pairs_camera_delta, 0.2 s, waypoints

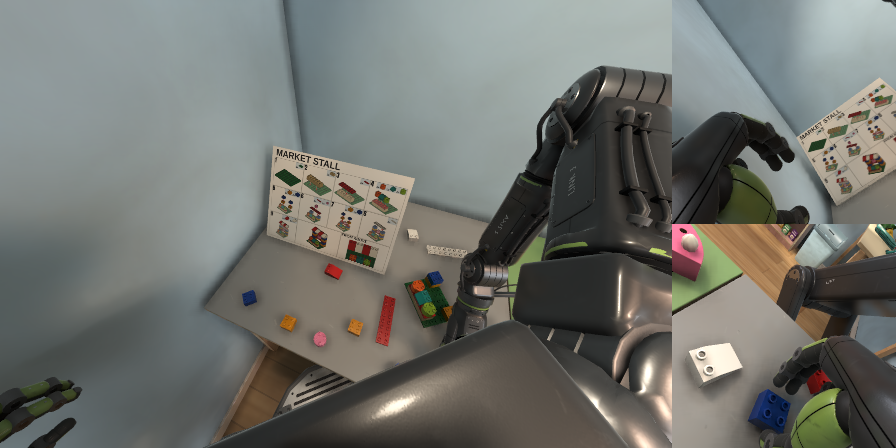R 289 299 539, -1 64 77, -23 75 -62, 42, tips 15 18 124, 24 75 126, 7 75 125, -10 40 66, -21 39 59. L -344 235 279, 33 -13 93, -29 93 23, 42, tips 15 -18 124, 24 -76 126, 6 -75 125, -10 -40 66, -21 -39 59. Base. Head -19 51. Camera 636, 0 -63 -77

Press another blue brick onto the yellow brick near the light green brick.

R: position x=+1 y=+4 z=+7 rotation rx=+0.1 ry=+0.7 rz=+0.7 grip=-1 thumb thumb_x=+0 thumb_y=+0 thumb_z=+0 index index_x=+0 index_y=+0 index_z=+0 middle middle_x=+0 middle_y=+1 middle_z=+0 ring ring_x=+0 ring_y=+0 ring_z=+0 little little_x=+0 little_y=+0 little_z=+0 | L: position x=+1 y=+0 z=+0 rotation rx=-0.4 ry=+0.0 rz=-0.3 thumb thumb_x=+0 thumb_y=+0 thumb_z=+0 index index_x=+0 index_y=-1 index_z=+0 middle middle_x=+0 middle_y=+0 middle_z=+0 ring ring_x=+0 ring_y=+0 ring_z=+0 little little_x=+0 little_y=+0 little_z=-1 | base forward=+1 left=+0 turn_left=+0.0
